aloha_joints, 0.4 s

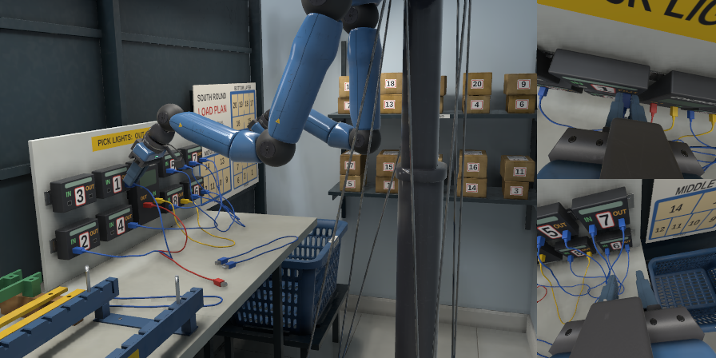R joints 18 -9 124 13 -72 -17, 505 -303 248, 70 0 -71, -1 -100 0, 34. L joints -8 16 93 -5 -71 7, 664 155 226, 62 0 -78, -1 -100 0, 15. Torso joints 826. Base. Camera -190 1410 495, 33 -93 -19, -94 -33 -3
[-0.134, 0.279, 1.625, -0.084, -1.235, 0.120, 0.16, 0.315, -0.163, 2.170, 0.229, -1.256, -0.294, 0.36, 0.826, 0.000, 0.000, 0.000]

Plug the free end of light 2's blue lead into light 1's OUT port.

[-0.134, 0.279, 1.628, -0.083, -1.243, 0.120, 0.28, 0.315, -0.163, 2.168, 0.228, -1.256, -0.294, 0.36, 0.826, 0.000, 0.000, 0.000]
